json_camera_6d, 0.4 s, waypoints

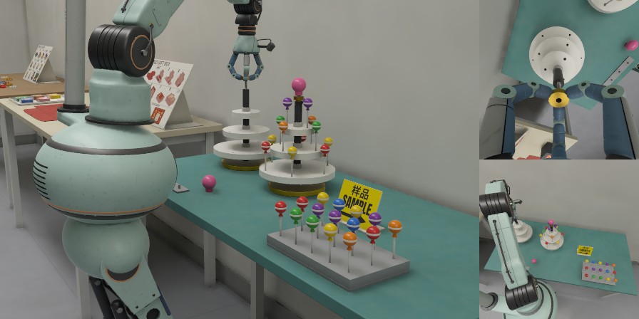R 19 -265 1908, -3 98 22, -85 9 -52, 24, tips 0 -20 132, 17 10 131, -17 9 131. Base. Camera 499, 0 -97 -24
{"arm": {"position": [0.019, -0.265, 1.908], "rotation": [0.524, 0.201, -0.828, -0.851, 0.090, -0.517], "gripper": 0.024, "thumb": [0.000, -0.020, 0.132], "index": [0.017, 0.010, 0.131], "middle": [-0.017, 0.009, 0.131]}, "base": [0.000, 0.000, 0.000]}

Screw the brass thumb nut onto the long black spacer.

{"arm": {"position": [0.021, -0.266, 1.909], "rotation": [0.524, 0.202, -0.828, -0.851, 0.090, -0.517], "gripper": 0.009, "thumb": [0.000, -0.016, 0.130], "index": [0.010, 0.007, 0.128], "middle": [-0.009, 0.004, 0.126]}, "base": [0.000, 0.000, 0.000]}
